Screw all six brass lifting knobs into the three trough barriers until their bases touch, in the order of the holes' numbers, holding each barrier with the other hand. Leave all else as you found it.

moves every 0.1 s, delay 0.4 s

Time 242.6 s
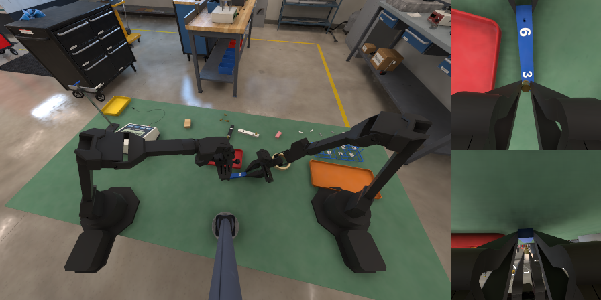C555 R520661328419556485518500402019 L496655328498600497509498400011 E500555

L502497498499499500500
L503498499
L503497500
L504496500
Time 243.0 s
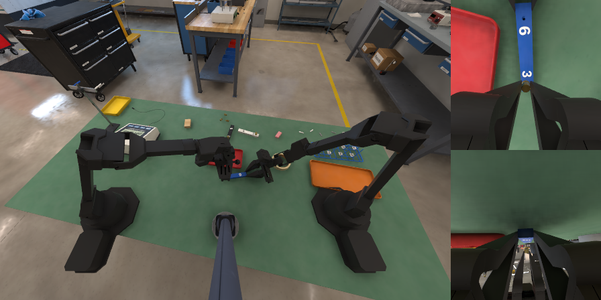C555 R520661328419556485518500402019 L495655327497600497509497400011 E500555

hold
L503495500
hold
L503495500500504498500
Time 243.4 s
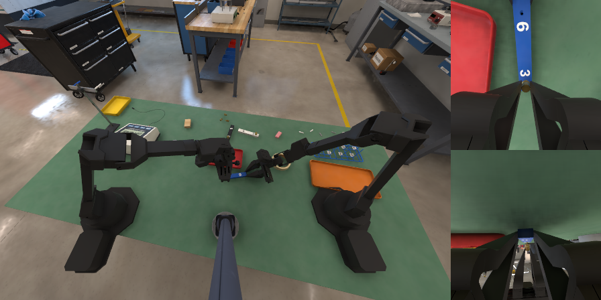C555 R520661328419556485518500402019 L495657327496600495510496401011 E500555

L503494500500524498500
L503494500499548497500
L503493500499566496500
L503493499499573496500
L503492499500575495500
L503492499500576495500
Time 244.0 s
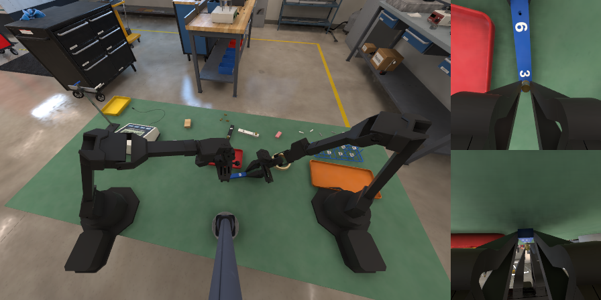C555 R520661328419556485518500402019 L495657327496600495503496400011 E500555

L503491499499577495500
L503491499499577495500
L503491499499576496500
L503491499498576496500
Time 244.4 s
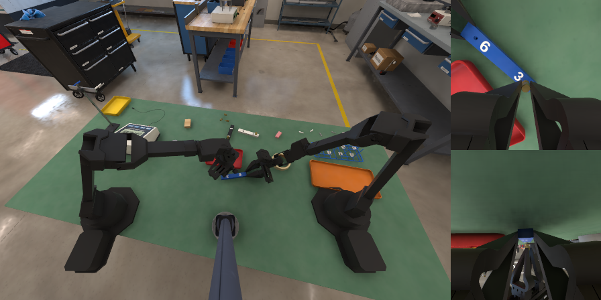C555 R520661328419556485518500402019 L495657327495600496431494428011 E500555

L503491499498576496500
L503491499498573496500
L503491499499552496500
L503491499500528497500
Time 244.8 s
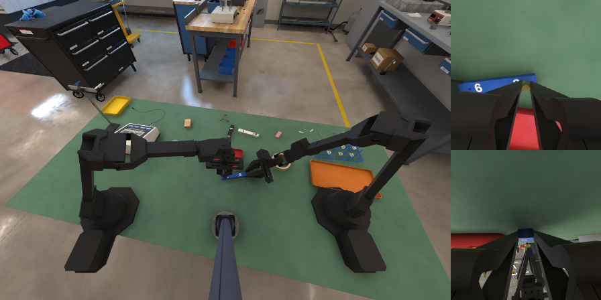C555 R520661328419556485518500402019 L495657327496600497400496508011 E500555

hold
hold
L503491499500524497500
L503490500499546497500
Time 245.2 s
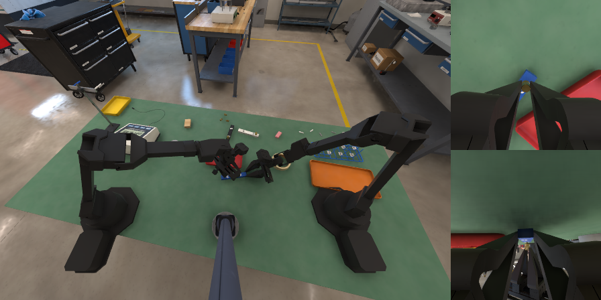C555 R520661328419556485518500402019 L495657327496600497437499578011 E500555

L503490500499562496500
L502490500499566496500
L502490500498568496500
L502490500498568496500
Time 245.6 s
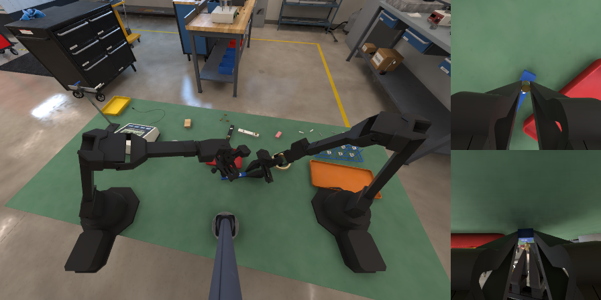C555 R520661328419556485518500402019 L495657327496600497448500585011 E500555

L502490499498568496500
L502490499499568496500
L502490499499568496500
L503490500499568496500
